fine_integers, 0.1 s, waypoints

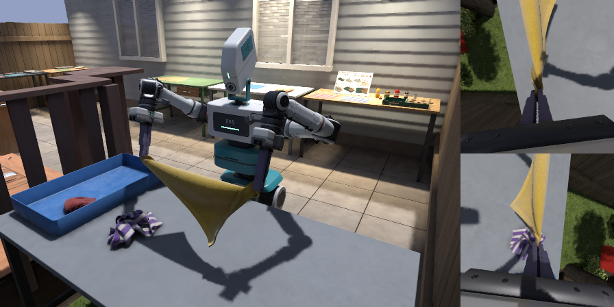R 598 -94 314, 38 17 -91, 92 -3 38, 3. L 595 398 314, 42 3 -91, -91 0 -42, 5. Base. Camera 1315 779 739, -77 -52 -37, -55 83 -1
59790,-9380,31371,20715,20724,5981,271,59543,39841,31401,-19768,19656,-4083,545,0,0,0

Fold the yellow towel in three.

59777,-9429,31285,20713,20707,5983,0,59431,39754,31348,-19723,19694,-4031,0,-7,0,3
